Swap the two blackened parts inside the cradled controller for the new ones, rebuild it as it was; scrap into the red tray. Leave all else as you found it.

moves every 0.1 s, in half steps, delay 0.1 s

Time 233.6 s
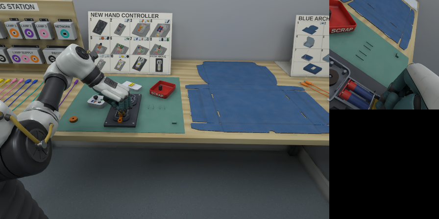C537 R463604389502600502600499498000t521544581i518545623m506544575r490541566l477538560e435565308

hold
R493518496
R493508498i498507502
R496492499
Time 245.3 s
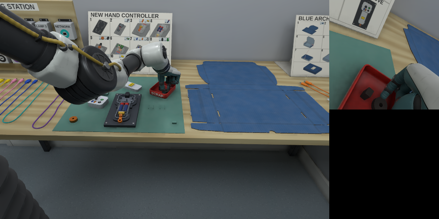C537 R503609435501600501552499586012t514528624i515565625m507545563r490543556l478542550e460545340

Rt500497500i500503500
hold
Rt500498500i500502500
Rt501498500m500499504r500499504l500499503
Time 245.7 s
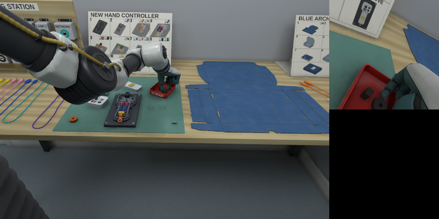C537 R503609434501600501552499586016t514525624i515568625m507545563r490543556l478542550e460545340

Rt501498500i500502500m500498507
R498494499m499499509r500498507l501498506
R498484499l501499503
R497472497m500500502r500501503l501498503
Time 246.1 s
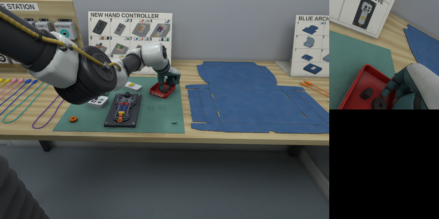C537 R503609435501600500552499586018t515523624i515571625m506543571r490541562l478540555e460545340

R494456493500498500500m500500502r500500502l501499503
R485446490501496502500m500500502r500500502
R467456480501490502500r500499503
R448474469500482500500r500499501l500500501
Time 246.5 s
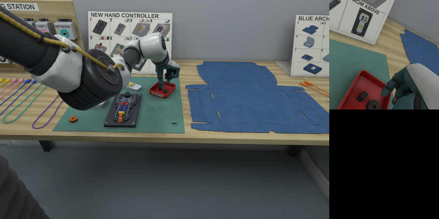C537 R501600433500600501550499587018t515523624i515571625m506543573r490541565l479539559e463545336

R425490457500472500500m500501501r500499501
R411494448500468500500
R403496444500466500500
R398498441498464501500
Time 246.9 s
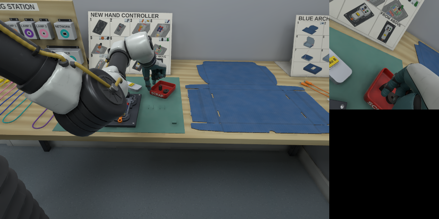C537 R485598424501600501532499595019t515523624i515571625m506543574r490540566l479539559e467549322

R399498443499464502500
R399498445501464502500
R399500445501464502500
R399500445499464502500
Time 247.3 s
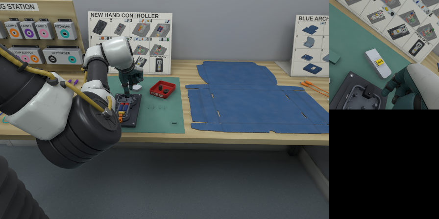C537 R465598412501600501506498600019t515523624i515571625m506544574r490540566l479539559e467552309

R397498444498464501500
R401498445500464500500
R401498445501464502500
R399498445499464502500
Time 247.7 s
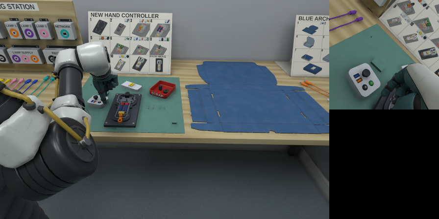C537 R444598400500600502480499598019t515523624i515571625m506544574r490540566l479539559e459557298

R404498448498466501500
R409500451500468500500
R427508462501474502500
R449518475499482502500
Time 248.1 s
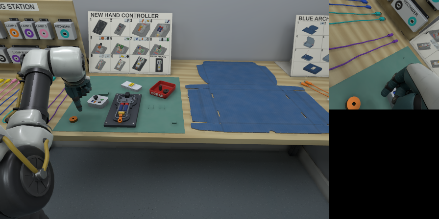C537 R424599390500600502457498590019t515523624i515571625m506544574r490540566l479539559e444563291

R471526485498490501500
R488524493
R495514497
hold
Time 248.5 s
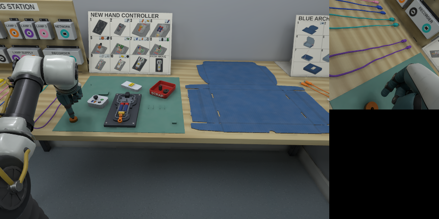C537 R419604387499600501452499588019t515523624i515571625m506544574r490540566l479539559e436564288

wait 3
R499498502
R499498504
R499498504
hold
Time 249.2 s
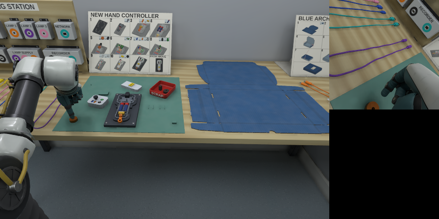C537 R419604387499600501452499588019t515523624i515571625m506544574r490540566l479539559e435564288

hold
hold
R499504498
R499512496
R499522496
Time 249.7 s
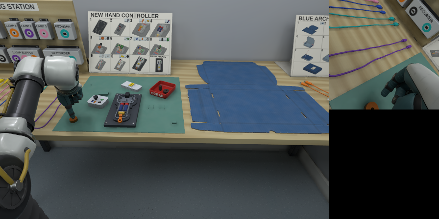C537 R419604387499600501452499588019t515523624i515571625m506544574r490540566l479539559e435564288

R499528498
R499526498
R498518501
hold
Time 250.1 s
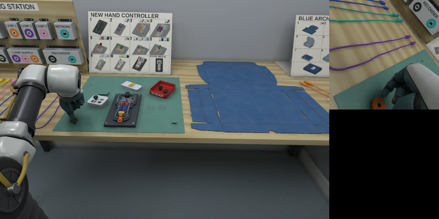C537 R420610386499600501452499588019t515523624i515571625m506544574r490540566l479539559e435564287

hold
R498502501t500504500i500496500
R498500501
Ri500496500
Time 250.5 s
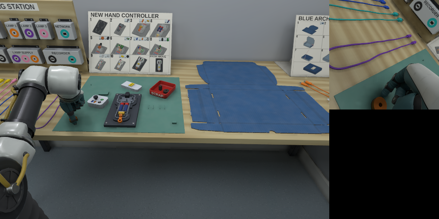C537 R420610386499600501452499588018t515523624i515569625m506544574r490540566l479539559e435564287

Rt500505500i500495500
hold
Rt500505500
Rt500503500
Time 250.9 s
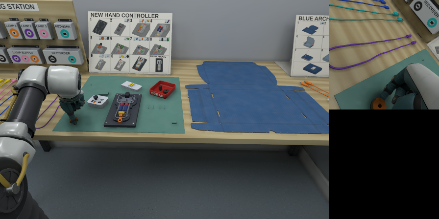C537 R420610386499600501452499588015t515524625i515564625m506544574r490540566l479539559e435564287

R498500501t501508498i501494498m500500498r500501498l500501499
R498496501m500500497r500500497l501500497
R496488501t501508498m500500497r500500497
R497476503t500506499m500500497r500500497l501500497
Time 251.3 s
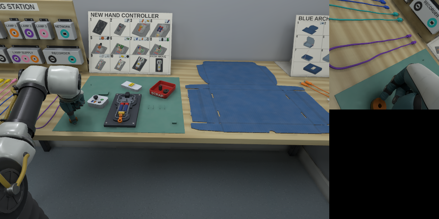C537 R420610386499600501452499588012t515527624i516563625m506544572r490540564l479539557e435564287

R498468501t500505499i500495499m500500497r500500497
R498470501m500500497l500501498
R498478501m500500497r500501498
R498486501
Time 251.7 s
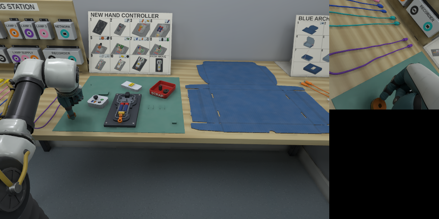C537 R419605386499600501452499588012t515527624i515563625m507544568r490540561l479540555e436564287

hold
R498498501
hold
R498496501
R498488501
R501478502500504500500
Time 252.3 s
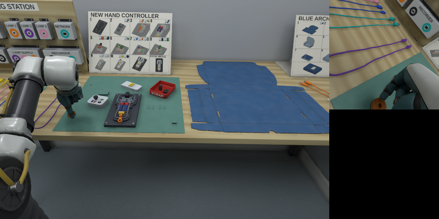C537 R419603386499600501452499588012t515527624i515563625m507544567r490541560l479540554e436564287

R508472508500514500500
R516474512500524500500
R523482514500532500500
R523492516500536500500
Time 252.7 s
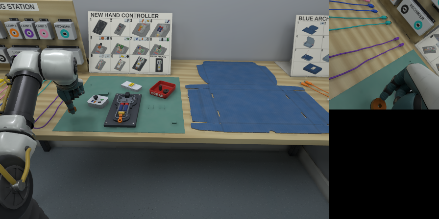C537 R422599388499600501460499592012t515527624i515563625m507544567r490541560l479540554e436564288

R526498518499538498500
R526500518499538498500
R526498518500538500500
R526498518500538500500
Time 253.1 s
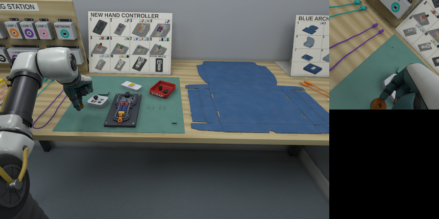C537 R427598391499600501486499599012t515527624i515563625m507544567r490541560l479540554e434565289

R526498518499538498500
R525498516499538498500
R525498516499538498500
R526498518500538500500
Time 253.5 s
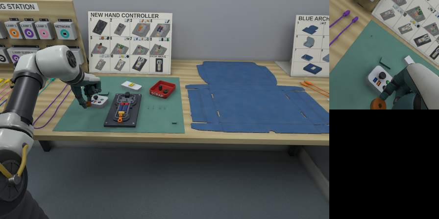C537 R433598395500600501514499599012t515527624i515563625m507544567r490541560l479540554e431565292

R526498518500538500500
R525496516501538498500
R525498516499538498500
R526498518499538498500
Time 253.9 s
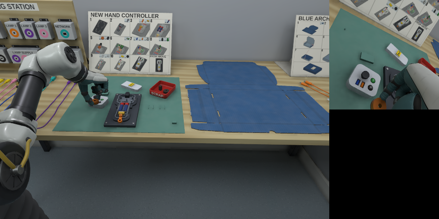C537 R439598398500600501541499591012t515527624i515563625m507544567r490541560l479540554e430566297

R528498517499538498500t499505499i501494498m500500499r500501499l500501499
R526496518500538500500
R526496518500538500500
R525496516499538498500
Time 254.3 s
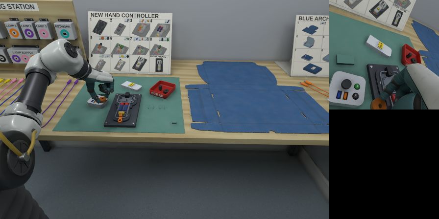C537 R445598402500600501565499576012t514526624i515562625m507544566r490542559l478541554e429566304

R525498516499538498500
R525498516500538500500
R525496516500538500500
R527496515499538498500
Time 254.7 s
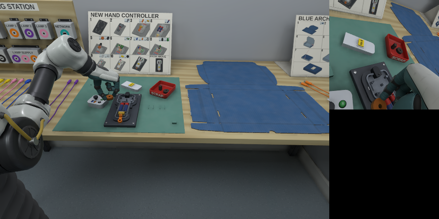C537 R451598405500600501583499555012t514526624i515562625m507544566r490542559l478541553e429565312

R528496517499538498500
R526498518500538500500
R525496516500538500500
R525498516500538500500
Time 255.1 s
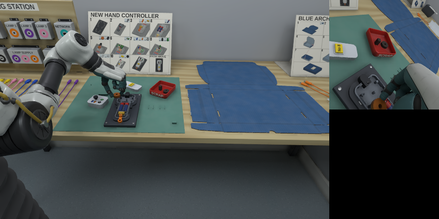C537 R457598409501600500595499530012t514526624i515562625m507544566r490542559l478541553e430563322

R525502516499538498500
R522508512499532498500
R514514506500522500500t501506499
R507516502
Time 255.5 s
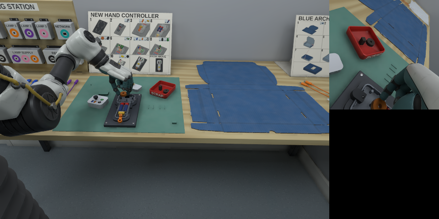C537 R463600412501600500600499504012t514526624i515562625m507544566r490542559l478541553e430559331

R500510500500504500500
hold
hold
hold
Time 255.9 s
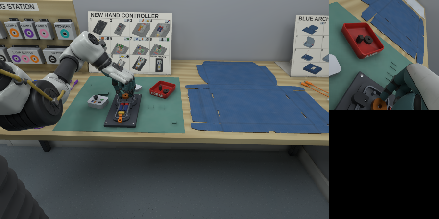C537 R464602413501600500600499498012t514526624i515562625m507544566r490542559l478541553e430559333

hold
hold
R499496496
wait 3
R501500498
R503504497
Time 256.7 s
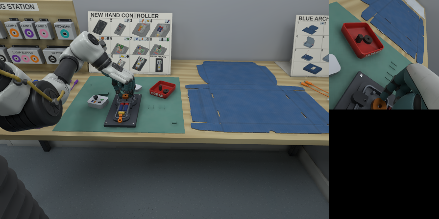C537 R464602413501600500600499498012t514526624i515562625m507544566r490542559l478541553e431559333

R503510497
R500512500
R498512501
R498508499
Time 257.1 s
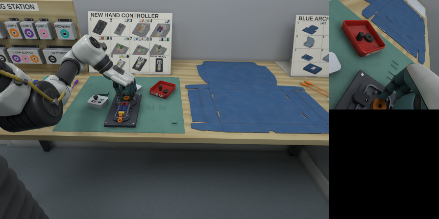C537 R464605413501600500600499498012t514526624i515562625m507544566r490542559l478541553e431559333

hold
hold
hold
Rt501503500i500498500
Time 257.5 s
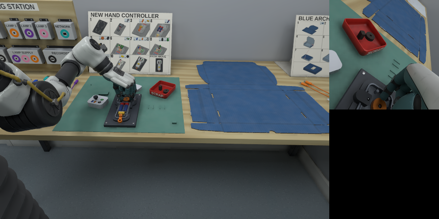C537 R464606413501600500600499498012t514526624i515562624m507544566r490542559l478541553e431559332

Rt500499500i500499500
Rt500498500i500502500
Rt500497500i500503500
hold
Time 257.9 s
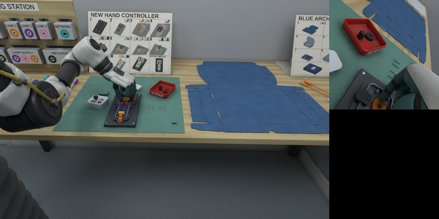C537 R464606413501600500600499498014t515524625i516563625m507544566r490542559l478541553e431559332

Ri500503500
Ri500504500
hold
R500494500
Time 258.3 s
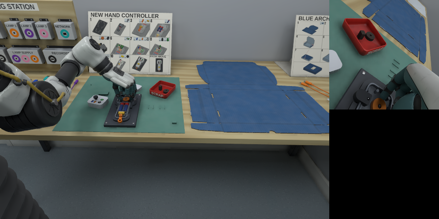C537 R464606413501600500600499498016t515523625i516563624m507544566r490542559l478541553e431559332

R500488500i499505501
R499476498
R499466498i499504501
R499464498t500501500m500500502r500499502l500500501
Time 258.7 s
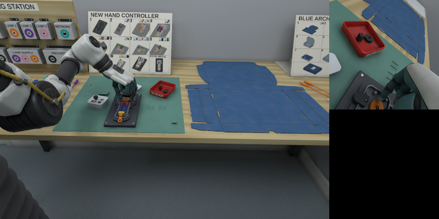C537 R464603413501600500600499498018t515523625i515568625m507544566r490542559l478541553e431559333

R498470499m500500505r500500502l500499504
R498480499m500500503r500500502
Ri500501501m500500502r500500502l500499504
Rm500500502r500500502l501499503
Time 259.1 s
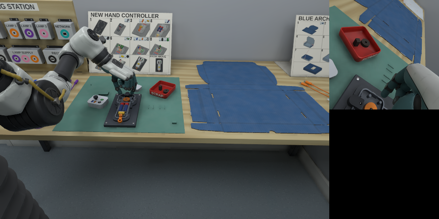C537 R464599413501600500600499498018t515523625i515569625m507544570r490542561l478540557e431559333

Rr500500502
Rm500500502r500500502
Rt500499500i500502500m499500502
Rt500492501i501511501m499500512
Rt500479502i502522501m498511534
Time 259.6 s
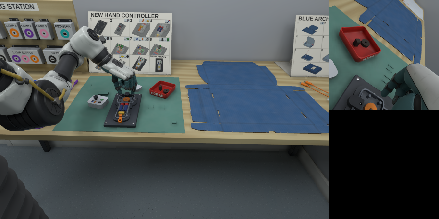C537 R464599413501600500600499498019t515523625i515571626m506543573r490541564l479539559e431559333

Rt500470499i505529499m499539548r500499501
Rt500473497i504523497m500560539
Ri507514497m502547518r500499501
Rm502527502
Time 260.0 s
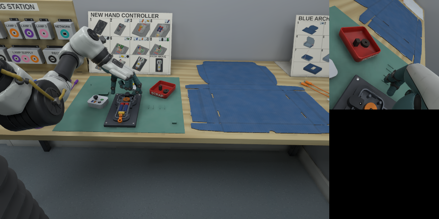C537 R464599413501600500600499498088t515492624i520602625m505589625r490540565l479539559e431559333

Ri503504499m501510500r500500501
Rm500506500
hold
R496496499500496500500t500511501i500488501m500488500
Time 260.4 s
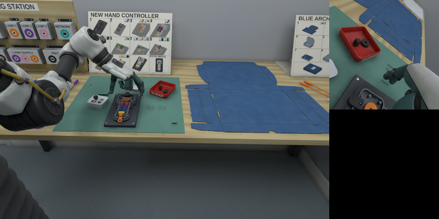C537 R464599413501600500600499498096t515488623i524606624m506606625r490540566l479539559e431559333

R491494498500490500500
R483494499500482500500t500514501i500488500m500488500
R475494499502474499500t500512500i500490500m500488500
R471496500502466499500t500512500i500488500m500488500
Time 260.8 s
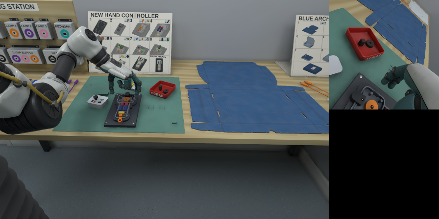C537 R462598413501600500600499508076t515502625i524592625m506593625r490540566l479539559e431559331

R468498499500464500500t500512500i500488500m500488500
R468496499500464500500t500511500i500489500m500488500
R469496500500464500500t500510500i500488500m500488500
R469498500500462500500t500509500i500495500m500493500
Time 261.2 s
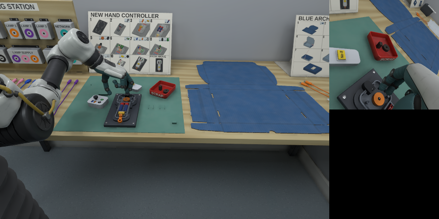C537 R456598413501600500594499533046t515516625i524577626m506577625r490540566l479539559e428562325

R467498501501462502500t500504500i500494500m500495500
R468496499501464502500t500503500m500497500
R468496499500464500500t501500500i500498500m500499500
R469498500500464500500t501506499i500497499m500497499r500500498l500500499
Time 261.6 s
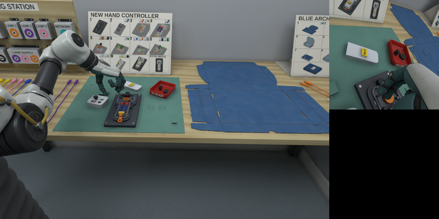C537 R449598413500600500582500557032t515522625i524570626m506570625r490540566l479539559e427564320

R467498501500462500500t500502500i500498500m500499500r499500500l500501500
R467498501500464500500t500505499i500497499m500497499r500500498l500500498
R467496501500464500500t500499500i500501500m500501500r500500501l500500501
R469496500501462502500m500501500
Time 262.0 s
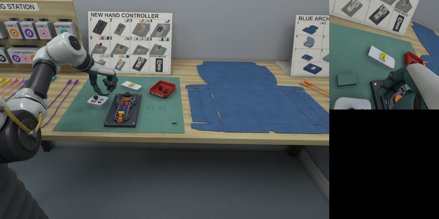C537 R443598414501600500564499577026t515526624i524567625m506568625r490540565l479539558e425565316

R468498499501462502500
R469498500500464500500
R467498501500464500500
R473500499500470500500
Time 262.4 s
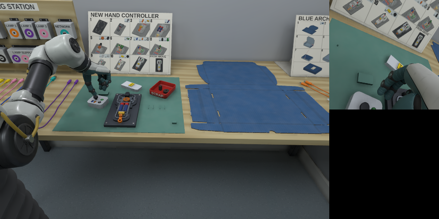C537 R436598414500600500540500592029t515525624i524569625m506569625r490540566l479539560e425565313

R481504499500480500500
R490504501501490502500
R494502500501496502500
R498498499500498500500
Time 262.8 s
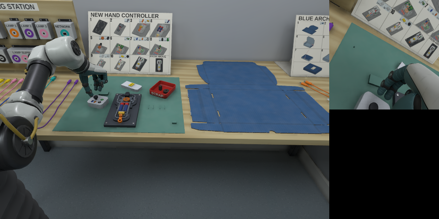C537 R433599414500600500528500596029t515525624i524569625m506569625r490540566l479539560e425565312

hold
hold
R498508501500502500500
R498518501500504500500
R498522499
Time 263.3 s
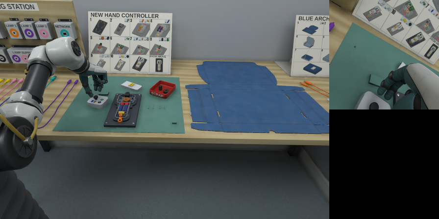C537 R433600414500600500528500596029t515525624i524569625m506569625r490540566l479539560e425565312

R498522499
hold
R499504498
hold
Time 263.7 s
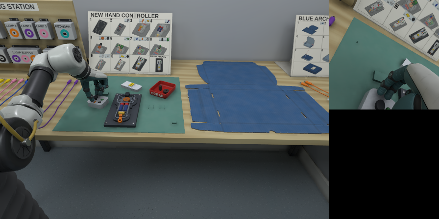C537 R433605414500600500529500596029t515525624i524569625m506569625r490540566l479539560e425565311

hold
Rt500504500i500496500m500496500
hold
Rt500504500i500496500m500496500
Rt500503500i500496500m500496500
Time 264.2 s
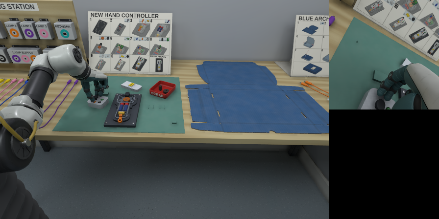C537 R433605414500600500529500596024t515527624i524566625m506566625r490540566l479539560e425565311

Rt500503500i500496500m500496500
Rt499503500i500496500m500496500
Rt499503500i500496500m500496500
Rt500503500i500496500m500496500
